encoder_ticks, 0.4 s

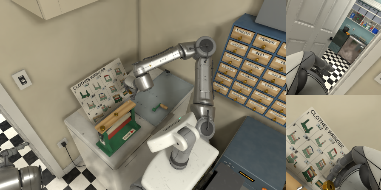R joints 128 72 -103 123 -105 75 -107, 540 -202 292, 16 -25 -95, 99 4 16, 19, tips 15 31 134, 26 67 135, 6 66 135, -11 46 60. L joints 31 52 22 129 51 -94 98, 606 421 376, 62 -65 -44, -69 -72 7, 104, tips 9 10 133, 25 -112 135, 6 -113 135, -11 -113 131. Torso joints 678. Base. Camera -74 335 1124, 47 -49 -73, -71 -70 1
3503,2865,876,3453,853,2902,832,19,15,31,134,26,67,135,6,66,135,-11,46,60,2399,2636,2297,3514,2633,984,3168,104,9,10,133,25,-112,135,6,-113,135,-11,-113,131,678,0,0,2048

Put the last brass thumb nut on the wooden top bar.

3483,2797,893,3477,832,2911,912,4,16,50,129,25,59,133,7,58,131,-11,46,61,2398,2636,2297,3516,2633,984,3168,104,9,10,133,25,-112,135,6,-113,135,-11,-113,131,678,0,0,2048
